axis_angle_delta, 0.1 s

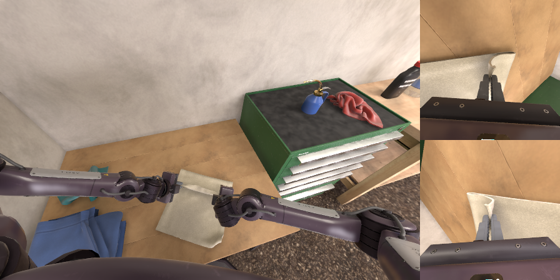R 410 1 833, 55 7 -83, -83 8 -55, 4. L 433 198 831, 52 -23 -83, 83 -8 54, 4. Base. Head 9 49. Camera 132 13 1509, 65 10 -75, 15 -99 0

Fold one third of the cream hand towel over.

right position: -1.1 0.1 -1.6; rotation: -0.05 -1.00 0.01 2.6; gripper: 0.0
left position: -1.0 0.0 -1.7; rotation: -0.17 -0.99 -0.01 3.3; gripper: 0.0
base: 0.0 0.0 0.0
